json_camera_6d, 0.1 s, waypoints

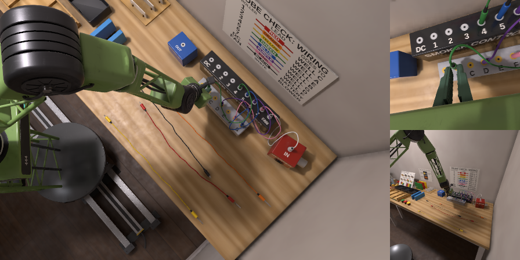R 50 -161 1131, 44 -25 87, 69 71 -14, 11. Camera 1188, -3 -17 -99
{"arm": {"position": [0.050, -0.161, 1.131], "rotation": [0.582, -0.655, -0.482, 0.687, 0.713, -0.140], "gripper": 0.011}}

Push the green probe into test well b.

{"arm": {"position": [0.051, -0.161, 1.133], "rotation": [0.582, -0.655, -0.482, 0.687, 0.713, -0.140], "gripper": 0.000}}
